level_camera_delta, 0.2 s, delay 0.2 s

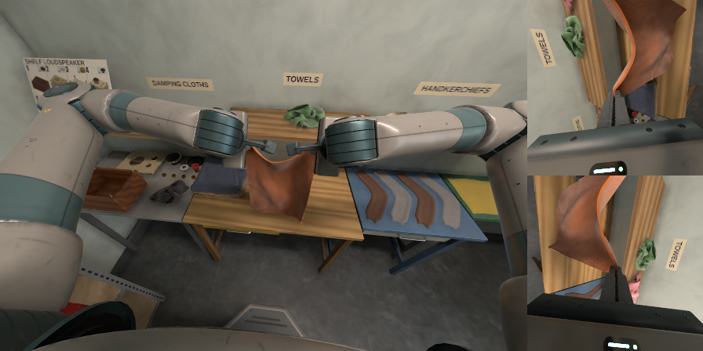R 158 348 424, 7 67 74, 7 -75 66, 3. L -57 346 447, 7 67 74, -7 74 -66, 3. Base. Camera 1607, 0 74 68, 100 1 0

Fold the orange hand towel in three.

R492503508500500499498 L491504508499500499497 B495494500
